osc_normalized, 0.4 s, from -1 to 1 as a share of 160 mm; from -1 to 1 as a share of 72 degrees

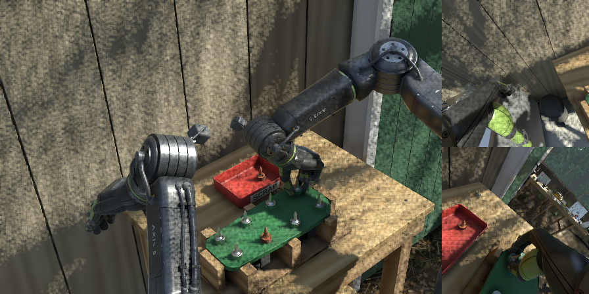R 452 -202 86, -1 0 -100, -32 -95 0, 13, tips 14 31 123, 24 59 125, 7 59 124, -10 41 57, -22 41 52. L 550 204 258, 0 0 -100, -100 0 0, 96, tips 15 12 123, 21 -106 124, 4 -106 125, -13 -107 122, -28 -104 102. Base. Camera 32 691 918, 46 -67 -59, -85 -53 -6

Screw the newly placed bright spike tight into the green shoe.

[-0.007, -0.003, 0.000, -0.005, 0.001, -0.550, 1.00, 0.000, 0.000, 0.000, 0.000, 0.000, 0.000, 0.000, 0.000, 0.000, -0.005, 0.010, -0.010, 0.000, 0.000, 0.000, 0.000, 0.000, 0.000, 0.000, 0.000, 0.000, -1.00, 0.000, 0.000, 0.000, 0.000, 0.000, 0.000, 0.000, 0.000, 0.000, 0.000, 0.000, 0.000, 0.000, 0.000, 0.000, 0.000, 0.000, 0.000]
